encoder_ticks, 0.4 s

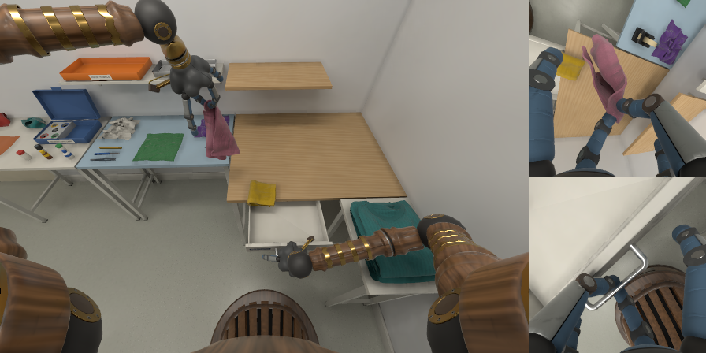R joints 51 56 -146 124 8 -79 -77, 375 -113 708, 35 1 -94, -94 -2 -35, 0, tips 0 -9 178, 115 0 177, -5 4 177, -115 0 177. L joints 53 109 -88 108 -85 68 128, 744 203 1263, 36 -12 -93, 35 94 1, 0, tips 0 11 176, 116 0 177, 1 -9 175, -115 0 177. Torso joints 419. Base. Head 0 52. Camera 112 0 1657, 61 0 -79, 0 -100 0
2632,2687,386,3453,2136,1154,1176,0,0,-9,178,115,0,177,-5,4,177,-115,0,177,2650,3290,1045,3280,1077,2821,3502,0,0,11,176,116,0,177,1,-9,175,-115,0,177,419,0,0,2048,2047,2641

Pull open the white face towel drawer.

2629,2695,406,3453,2199,1169,1153,0,0,-11,178,115,0,177,-5,8,177,-116,0,177,2649,3289,1045,3279,1077,2821,3501,1,0,-10,161,116,0,177,0,21,152,-115,0,177,419,0,0,2048,2048,2641
